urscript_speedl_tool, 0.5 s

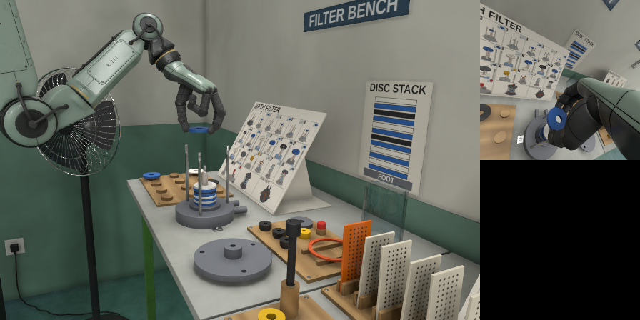R -104 132 933, 0 100 1, 99 1 -16, 49, tips 19 22 148, 31 89 150, 8 91 150, -14 52 67. Base. Camera 353, 0 23 97, 100 -1 0

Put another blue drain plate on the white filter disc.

speedl(in_tool([-0.082, 0.049, 0.111, 0.00, 0.01, -0.06]), a=5)
rq_move(179)
set_thumb([0.000, 0.000, 0.000])
set_index([0.000, 0.000, 0.000])
set_middle([0.000, 0.000, 0.000])
set_ring([0.000, 0.000, 0.000])
set_base([0.000, 0.000, 0.000])
